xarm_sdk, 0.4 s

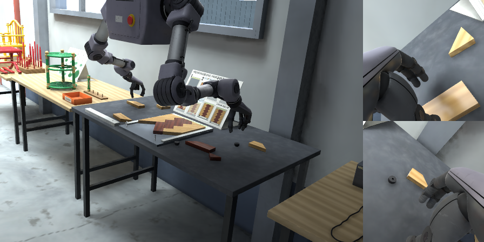R 292 -331 145, 0 0 -100, 100 0 0, 56, tips 15 11 124, 24 82 125, 5 82 125, -11 40 66, -27 38 59. L 423 588 75, 6 0 -100, -100 6 -7, 57, tips 15 -11 124, 24 -83 126, 5 -82 125, -11 -40 66, -27 -38 59. Base. Camera -873 -1175 613, 67 68 -30, 73 -68 7
right.set_servo_cartesian([292.2, -331.3, 144.9, -179.9, 0.2, 90.0])
right.set_gripper_position(495)
right.move_thumb(15.1, 11.1, 124.0)
right.move_index(23.7, 81.8, 125.3)
right.move_middle(5.0, 82.2, 125.5)
right.move_ring(-11.3, 40.2, 66.0)
right.move_little(-27.1, 37.8, 59.1)
left.set_servo_cartesian([422.7, 587.6, 74.8, -176.3, 0.0, -93.5])
left.set_gripper_position(502)
left.move_thumb(15.1, -10.8, 124.3)
left.move_index(23.7, -82.6, 125.6)
left.move_middle(5.0, -82.5, 125.5)
left.move_ring(-11.3, -39.8, 65.7)
left.move_little(-27.0, -37.6, 59.2)
base.move(0.0, 0.0, 0.0)

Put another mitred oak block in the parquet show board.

right.set_servo_cartesian([292.4, -330.6, 144.8, -179.9, 0.1, 90.0])
right.set_gripper_position(498)
right.move_thumb(14.7, 11.1, 124.0)
right.move_index(23.3, 81.6, 125.3)
right.move_middle(5.0, 81.6, 125.5)
right.move_ring(-11.4, 40.1, 65.8)
right.move_little(-27.3, 37.8, 58.7)
left.set_servo_cartesian([422.2, 589.1, 70.3, -176.3, 0.1, -93.5])
left.move_thumb(15.2, -10.9, 124.3)
left.move_index(23.5, -82.4, 125.6)
left.move_middle(5.0, -82.6, 125.5)
left.move_ring(-11.3, -39.7, 65.8)
left.move_little(-27.3, -37.5, 58.7)
